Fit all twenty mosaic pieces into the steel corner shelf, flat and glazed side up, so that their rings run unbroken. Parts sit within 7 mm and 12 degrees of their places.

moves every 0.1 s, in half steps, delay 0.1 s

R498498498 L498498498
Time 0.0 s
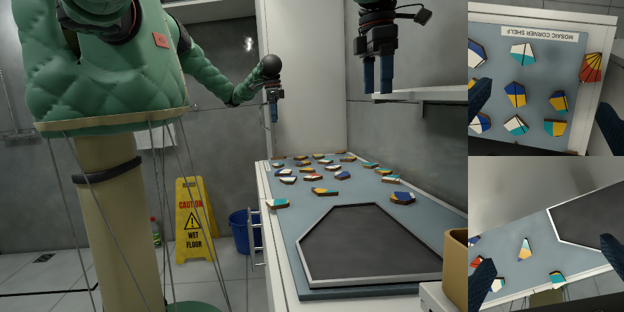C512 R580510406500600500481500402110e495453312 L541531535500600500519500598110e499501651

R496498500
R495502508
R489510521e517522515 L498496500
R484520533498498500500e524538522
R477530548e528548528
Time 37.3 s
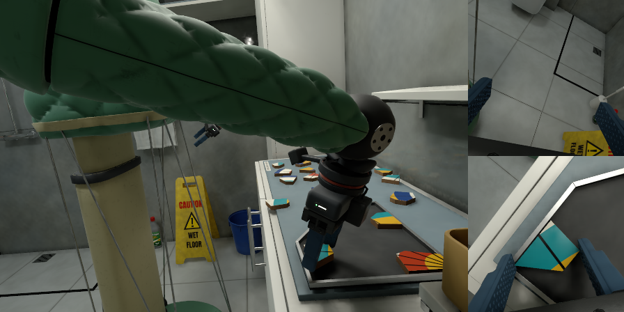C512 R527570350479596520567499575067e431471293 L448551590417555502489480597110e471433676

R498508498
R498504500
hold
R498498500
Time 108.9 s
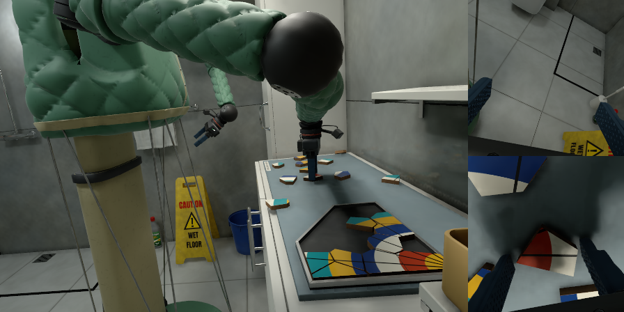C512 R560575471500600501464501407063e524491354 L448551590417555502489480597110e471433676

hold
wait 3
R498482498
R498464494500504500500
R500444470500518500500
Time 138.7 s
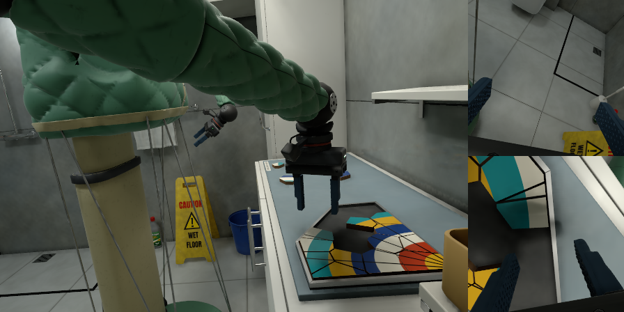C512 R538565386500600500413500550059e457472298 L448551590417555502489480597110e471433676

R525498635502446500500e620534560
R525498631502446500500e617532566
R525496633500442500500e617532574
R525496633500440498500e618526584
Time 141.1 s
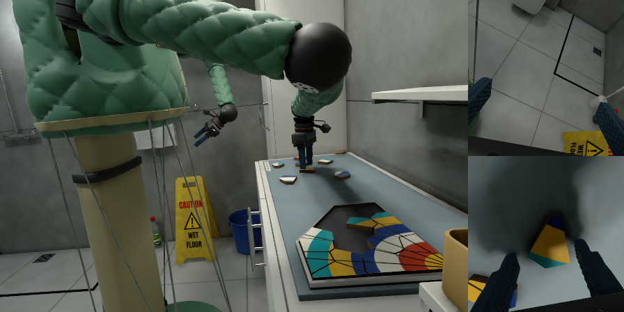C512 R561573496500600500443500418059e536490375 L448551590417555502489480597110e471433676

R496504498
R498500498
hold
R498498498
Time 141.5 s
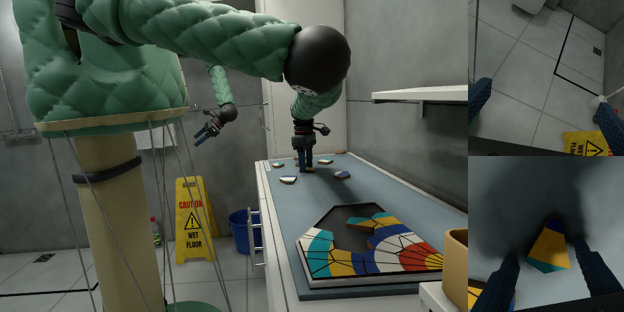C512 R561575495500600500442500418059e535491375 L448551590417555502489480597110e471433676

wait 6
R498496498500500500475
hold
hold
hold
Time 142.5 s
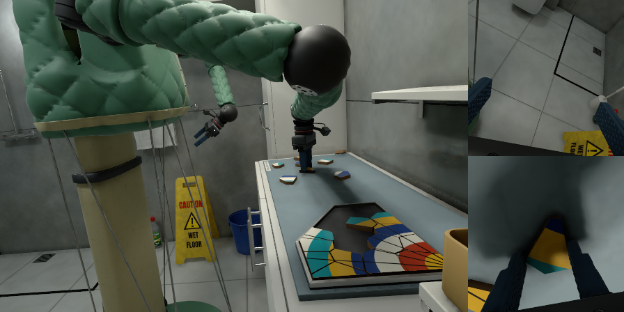C512 R561575495500600500442500418043e535491375 L448551590417555502489480597110e471433676

hold
R498498498
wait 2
R498480498
R497462492
R494442466500498500500
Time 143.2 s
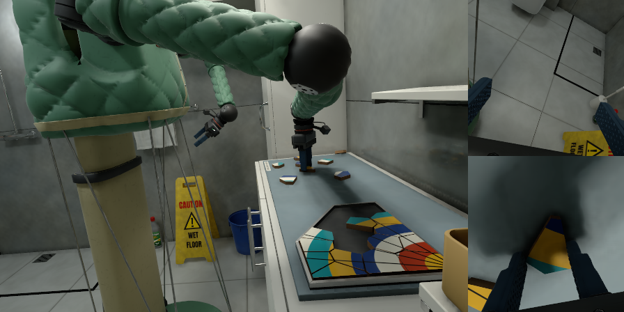C512 R561573495500600500442500418043e535491375 L448551590417555502489480597110e471433676

R489436433500494500500
R485452395500492500500
R481480371500490502500
R481494363500490500500
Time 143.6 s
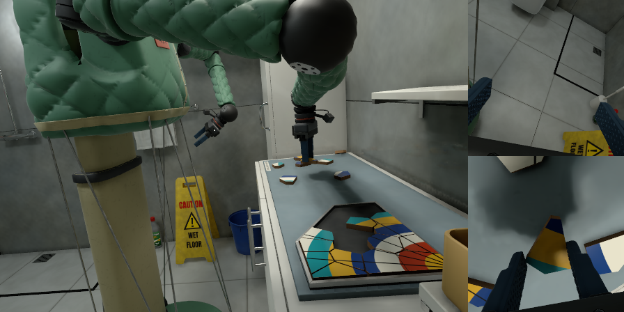C512 R559563478501600500446500416043e532482361 L448551590417555502489480597110e471433676

R481496365500488500500
R481498361500488500500e429462397
R483498361500488500500
R483498363498488500500
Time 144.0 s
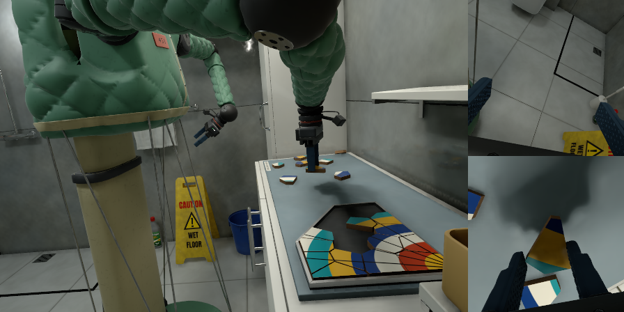C512 R556562449501600501454501411043e517475336 L448551590417555502489480597110e471432676

R481498359498488502500
R481496363500488500500
R481498363500488500500
R481498363500488500500e407466434
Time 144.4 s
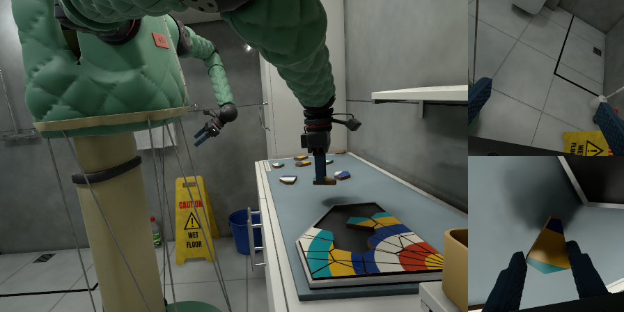C512 R552562419501600501462501408043e496468316 L448551590417555502489480597110e471432676

R483498361500488500500e406466440
R483498363498488500500e406468446
R481500365498490500500e411472456
R483506371500492500500e415480464
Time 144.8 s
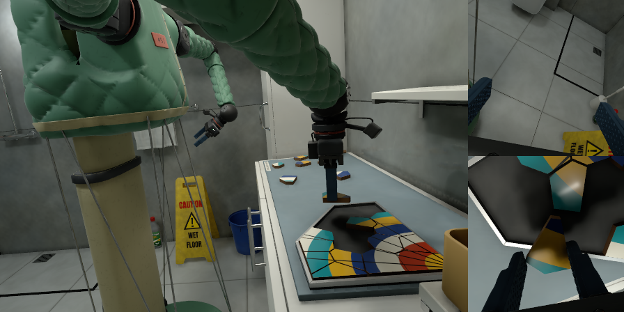C512 R548562390500600500471500404043e474461302 L448551590417555502489480597110e471432676

R484516385500494500500e430486473
R489528427498496500500
R494534466
R497524492
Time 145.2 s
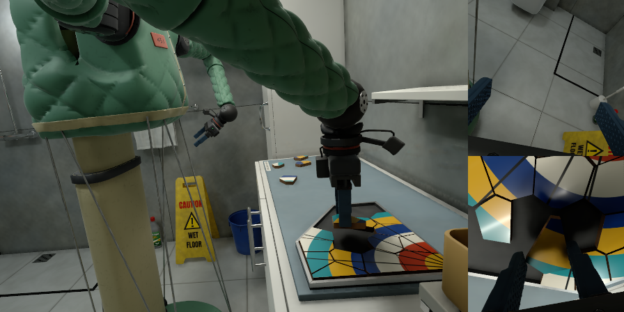C512 R546567370500600500475500403043e459457296 L448551590417555502489480597110e471432676

hold
hold
hold
hold
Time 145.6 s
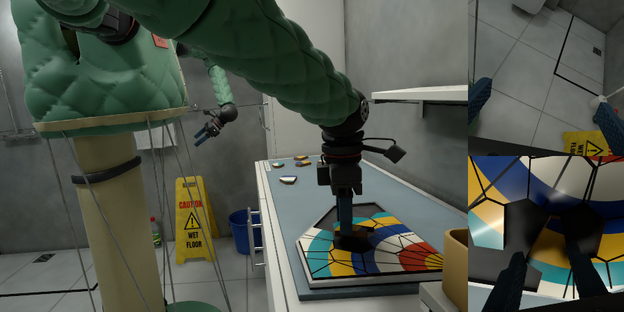C512 R546569370500600500474500403043e459459296 L449551590417555502489480597110e471432676

hold
R498504500502498498500
R498512500
R498516498
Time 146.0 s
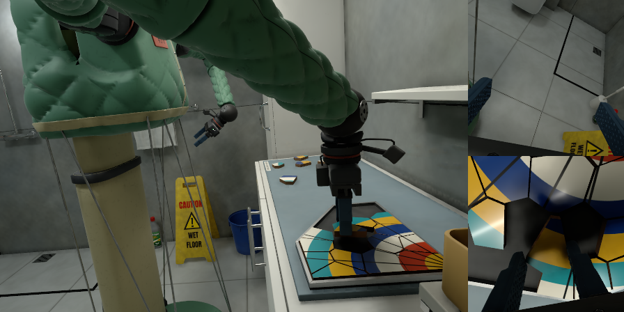C512 R546570370501600500475501403043e459459296 L448551590417555502489480597110e471432676

R498514500
R498510500
R498504498
R498502498
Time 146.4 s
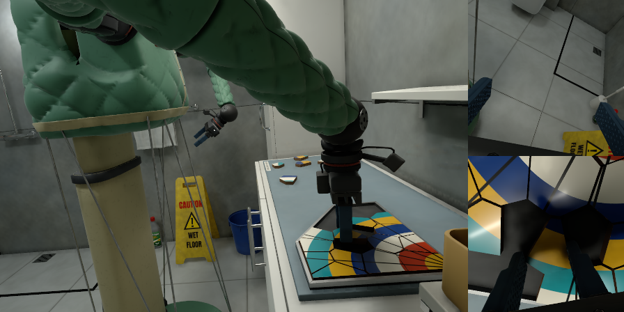C512 R546573370501600501475501403043e460460296 L448551590417555502489480597110e471432676

hold
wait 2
R498498500500500500510
R498498500500500500505
hold
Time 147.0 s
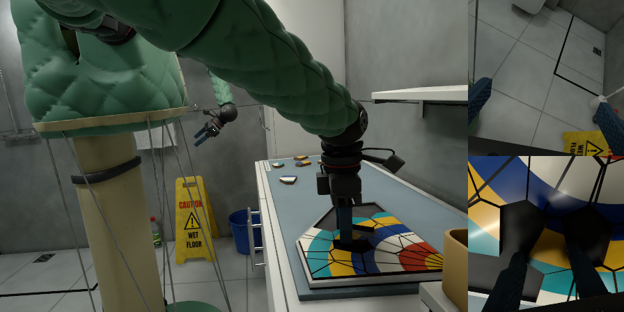C512 R546574370501600501475501403043e460461296 L448551590417555502489480597110e471432676

hold
hold
hold
R498498498
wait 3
R498482500500502500507
R498466506500504500500
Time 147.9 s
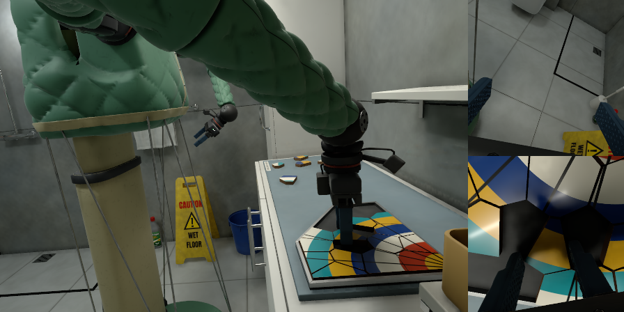C512 R546574370501600500475501403048e460461296 L448551590417555502489480597110e471432676

R503458538500514500500
R505462576500528500500
R511474605500540500500e574516529
R510490622500548500500e589524538
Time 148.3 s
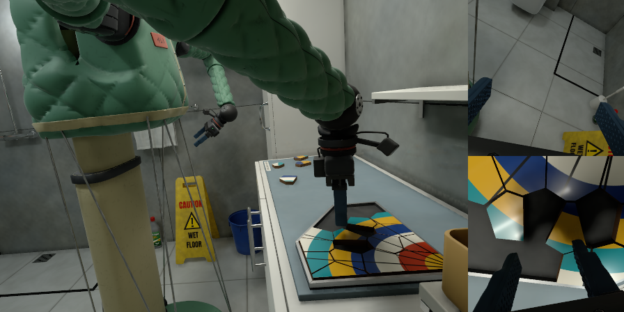C512 R547566378501600500464501407055e463460298 L448551590417555502489480597110e471432676

R512496627502554500500e593536548
R511498630502560500500e594544556
R511496630502566500500e592550562
R508498626502566500500e591552570
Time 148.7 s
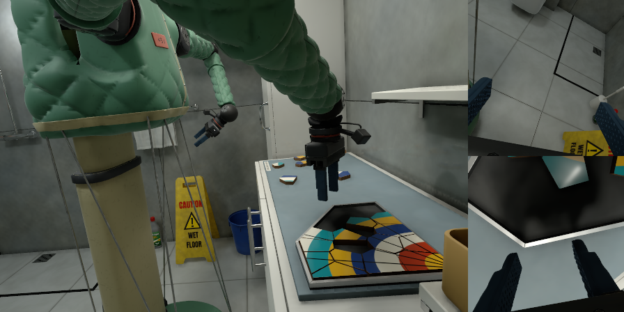C512 R550565405501600500431501428055e482467307 L449551590416555502489480597110e471432676

R510498624500568500500e587556574
R510498626500570500500e583556579
R511498628502572500500e580558587
R511498628502574500500e576558593
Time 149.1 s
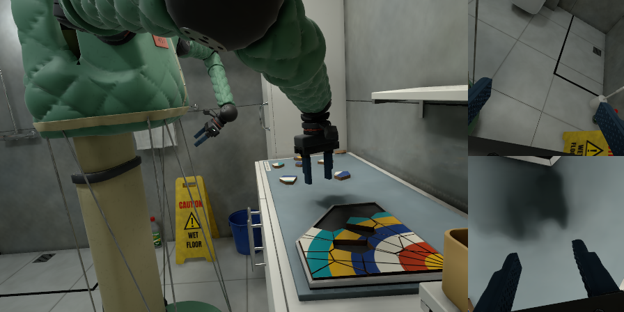C512 R552565432501600500404500471055e500478322 L448551590417555502489480597110e471432676

R511498630502574500500
R510498626500572500500
R510496626500570500500
R510496626500568498500
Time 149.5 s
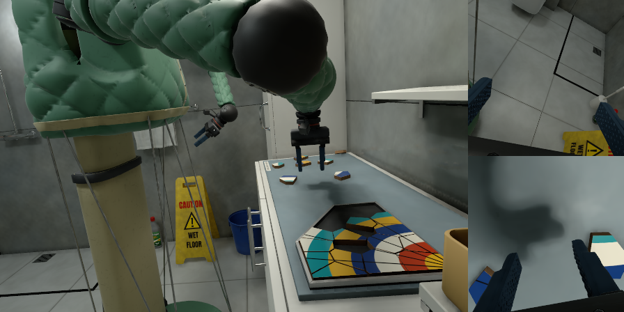C512 R555565457500600500402500518055e515491342 L448551590417555502489480597110e471432676

R510498626500566498500
R511498628502562500500
R510498626502558500500
R510498624500554498500
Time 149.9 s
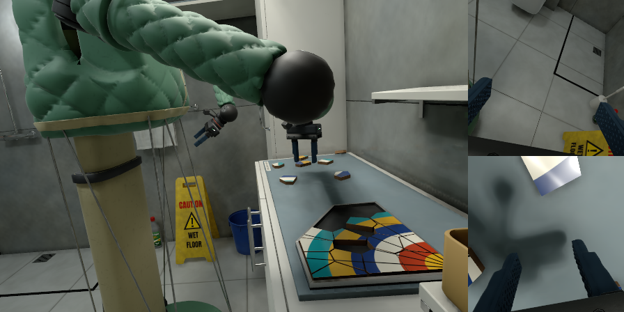C512 R558565485500600499423500563055e525503367 L448551590417555502489480597110e471433676

R510502620500546498500
R507508608500538500500
R505518570500524498500
R500524534502512498500
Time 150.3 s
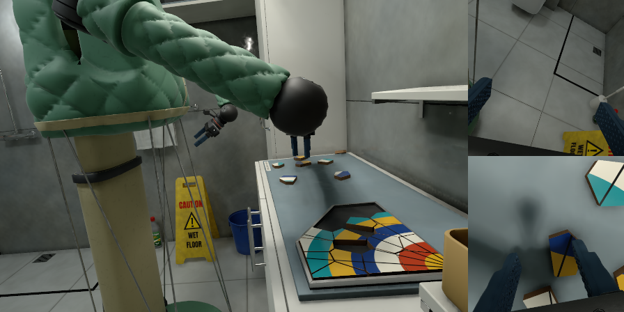C512 R561566513499600499454500589055e530512391 L448551591417555502489480597110e471433676

R498516506
R498504498
hold
hold
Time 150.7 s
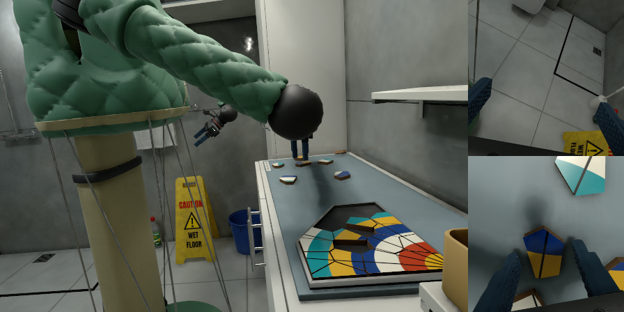C512 R561570518500600500458500591055e530514395 L448551590417555502489480597110e471433676

R498504500
R496512498500498500500
R496516496
R498514496
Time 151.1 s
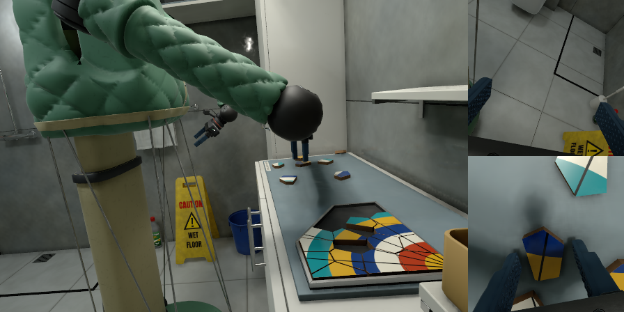C512 R561572518500600500458500591055e529515396 L448551590417555502489480597110e471433676

R498508498
R498504498
hold
hold
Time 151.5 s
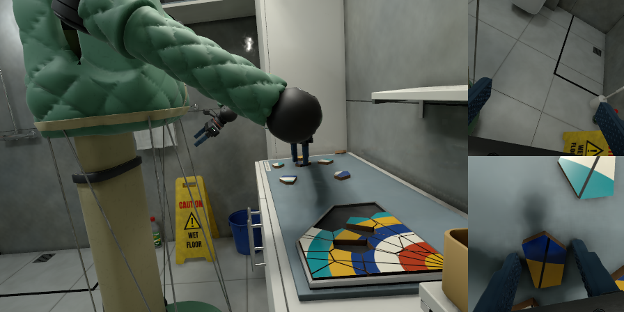C512 R561574518500600500458500591055e529515395 L448551590417555502489480597110e471433676

hold
R498498500500500500477
hold
hold
hold
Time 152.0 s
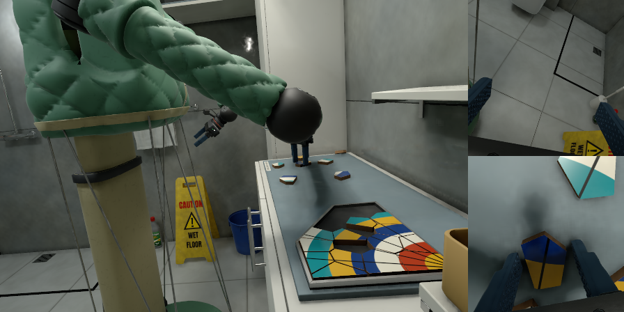C512 R561575518500600500458500591054e529516396 L448551590417555502489480597110e471433676

hold
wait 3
R496480498
R496460494500498500500
R496444468500486500500
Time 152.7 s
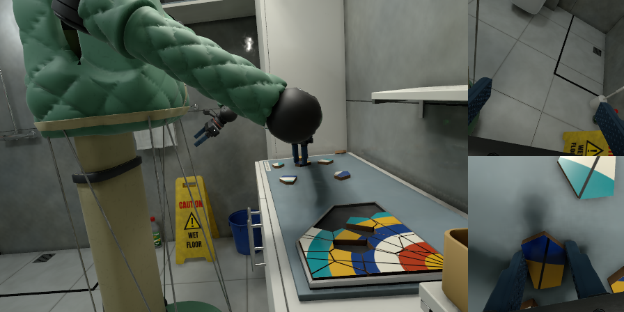C512 R561574518500600500458500591041e529515395 L448551590417555502489480597110e471433676

R494440436500474500500
R491454400500462500500
R488478379500456500500
R485492367500450500500
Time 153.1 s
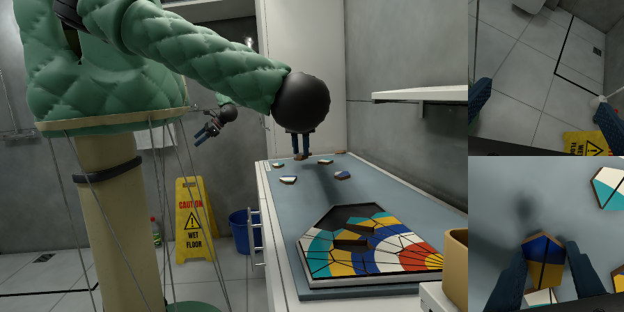C512 R560563506500600500443500582041e530508383 L448551590417555502489480597110e471433676

R487496367500446500500
R487498367500442500500
R485498369498440500500
R487496371498440500500
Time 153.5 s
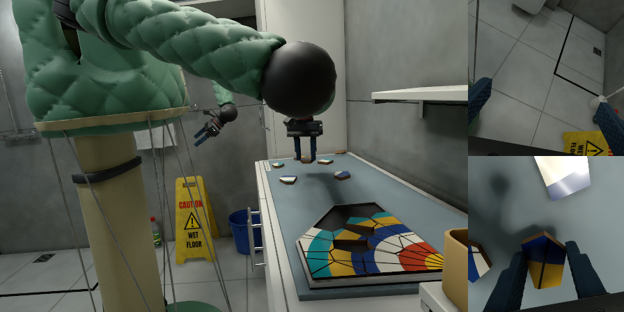C512 R558562478501600500415500553041e522498357 L448551590417555502489480597110e471433676

R487498369500438502500
R487498367500434502500
R485498367500432500500
R487496369500434500500e434440414
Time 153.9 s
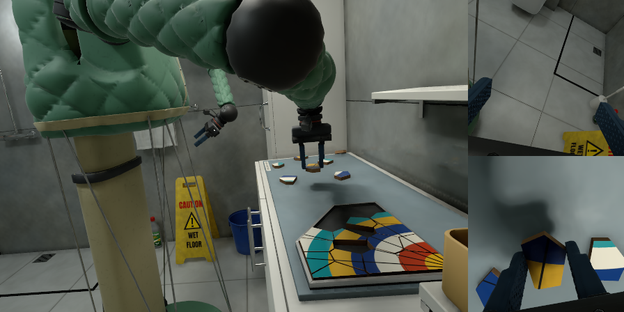C512 R555562450500600500400500510041e510486334 L448551590417555502489480597110e471432676

R487498371500436500500e433442422
R487496371500434500500e427448429
R487496369498434500500e423454435
R487498367498436500500e420452437
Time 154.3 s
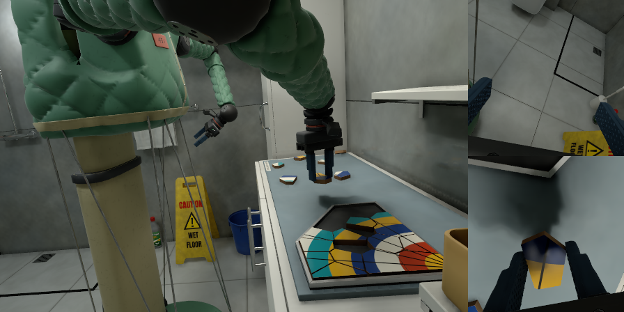C512 R553562426500600501405501467041e493474316 L448551590417555502489480597110e471432676

R487498369500440500500e420456445
R485498371500442500500e419462451
R487496367500442500500e417462455
R485498369500448500500e421466463
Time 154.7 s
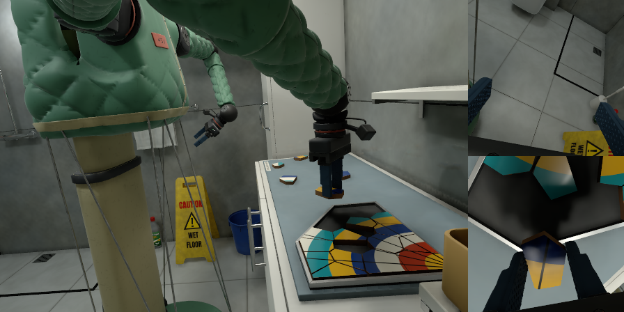C512 R550562394500600501434501425041e474464302 L448551590417555502489480597110e471432676

R487500373500452500500e426472469
R488506379498458500500e436478476
R489516395498466500500
R493528428500478500500
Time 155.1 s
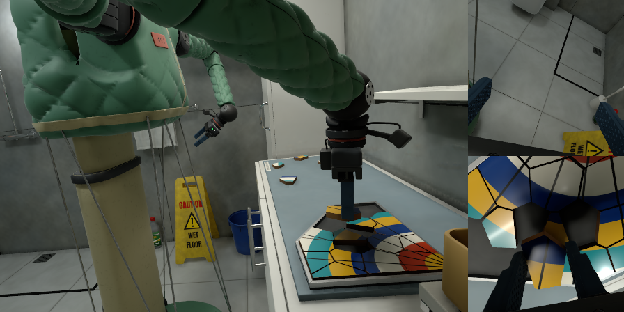C512 R548563367500600501465501406041e457457295 L448551590417555502489480597110e471432676

R496532470500490500500
R497520492
hold
hold
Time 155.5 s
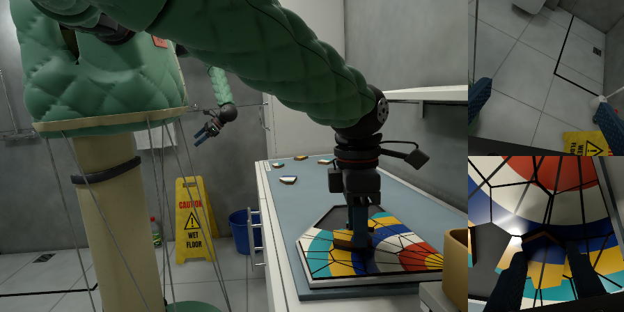C512 R547569358499600501475500403041e453458294 L448551590417555502489480597110e471432676

hold
hold
R498498500
hold
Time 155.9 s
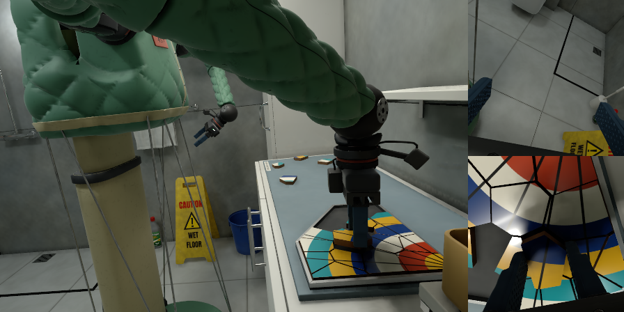C512 R547569358500600500475500403041e453458294 L448551590417555502489480597110e471432676

R498500502
hold
hold
hold
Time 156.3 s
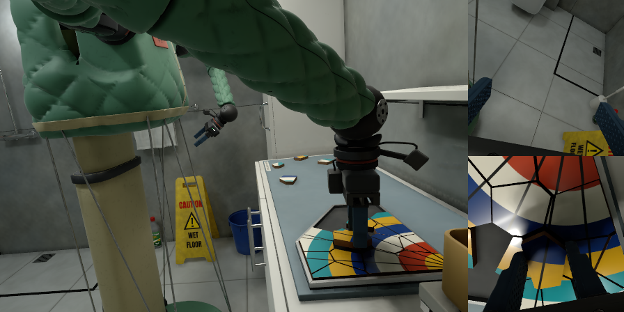C512 R547569358499600500475500403041e453458294 L448551590417555502489480597110e471432676

R500502498500498498500
R500508498498496498500
R498512500
R498510500
R498506500
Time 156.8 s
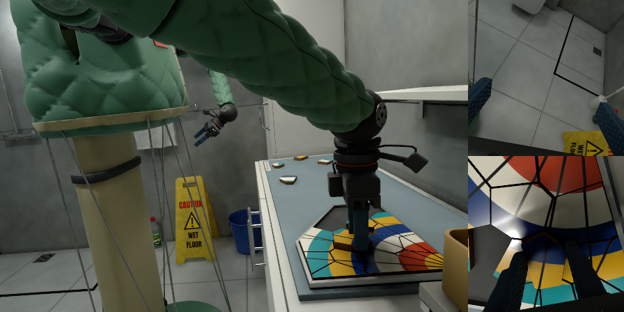C512 R547571358500600499476500403041e454459295 L448551590417555502489480597110e471432676

R498504500
hold
hold
R498498500
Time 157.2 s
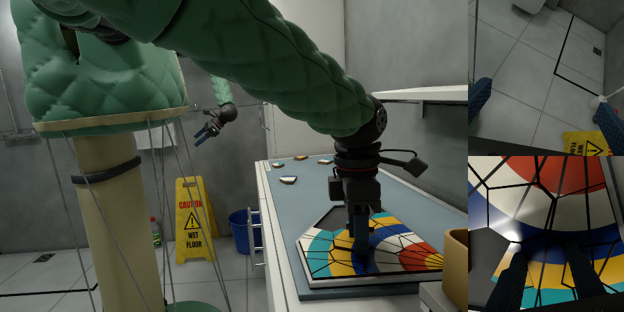C512 R547572358500600499476499403041e454460295 L448551590417555502489480597110e471432676

hold
hold
R498498500500500500510
R498498500500500500505
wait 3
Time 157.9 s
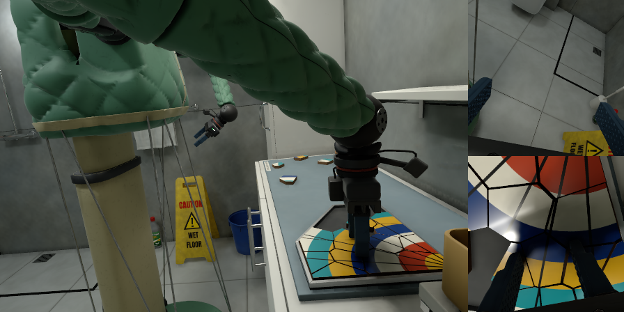C512 R547573358500600499476499403046e454460295 L448551590417555502489480597110e471432676

hold
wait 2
R498480502500502500506
R499464512500504500500
R501462548500514498500
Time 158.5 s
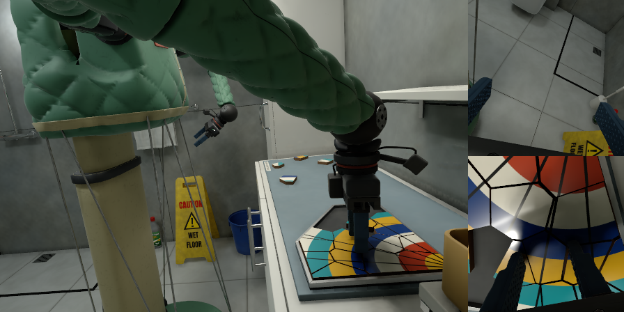C512 R547570358500600499475499403052e454459295 L448551590417555502489480597110e471432676

R508470588500526498500e555504516
R510482616502536500500
R513490629502544500500
R511498634500548500500
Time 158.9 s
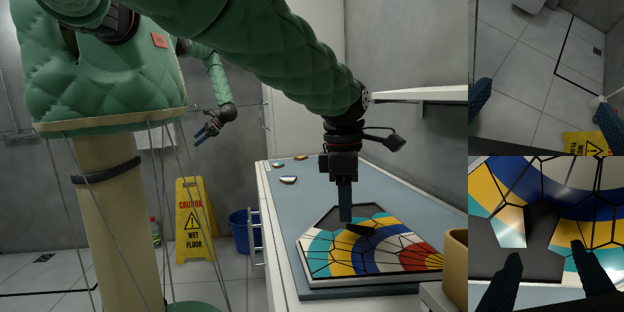C512 R549565378501600500456500410052e463460297 L448551590417555502489480597110e471432676

R511498636500552500500
R509498636500556500500e598542556
R509498632502558500500e599542566
R511496632502558500500e595544570
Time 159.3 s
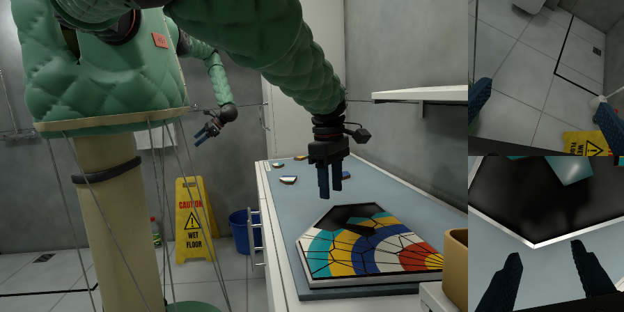C512 R552565407500600499425500434052e482469307 L449551590417555502489480597110e471432676

R511498634502562500500
R511498636500564498500
R511498632500564498500
R511498630502566498500
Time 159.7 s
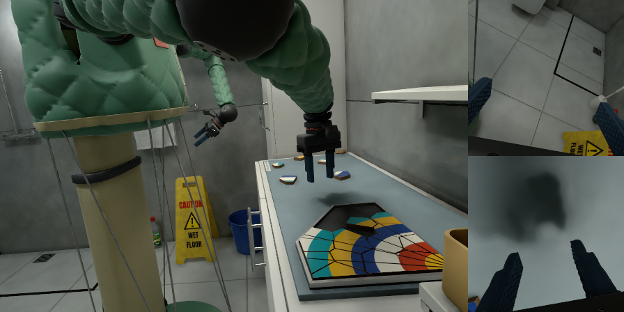C512 R555565436500600499403500474052e501479323 L448551590417555502489480597110e471432676

R509498628502566500500e571556599
R509496636500566500500
R511496630500564498500
R511498630502562498500
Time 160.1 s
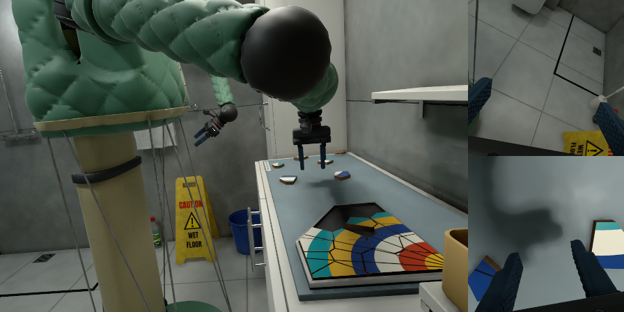C512 R558565464500600499403500523052e516491344 L448551590417555502489480597110e471432676

R509498630502562500500
R511496634500562500500
R511496634500560498500
R509498630500556498500
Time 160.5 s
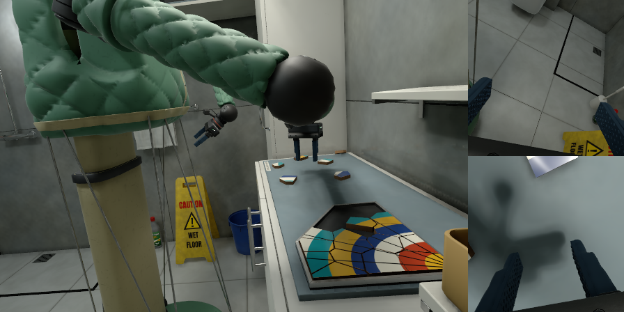C512 R561565493499600499423500563052e526503369 L448551590417555502489480597110e471433676

R511498634502554498500
R511498630500550498500
R511498632500548498500
R510500622502540498500
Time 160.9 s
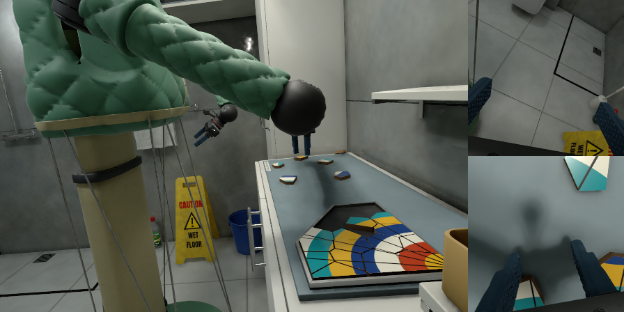C512 R563565522499600499453501588052e531512396 L448551590417555502489480597110e471433676

R507506608502532498500
R505518572500522498500
R502526536500510500500
R501518508
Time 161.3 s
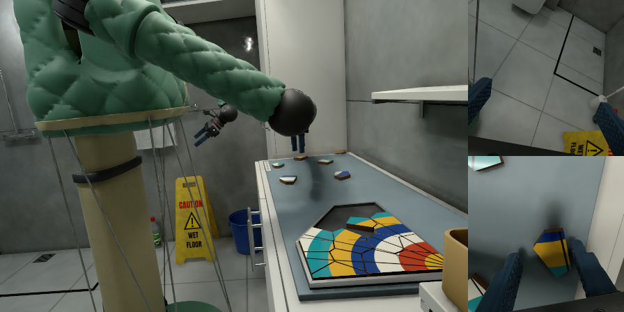C512 R565569542499600499473501596052e532516419 L448551591417555502489480597110e471433676

R498504500502500498500
hold
R498496498
hold
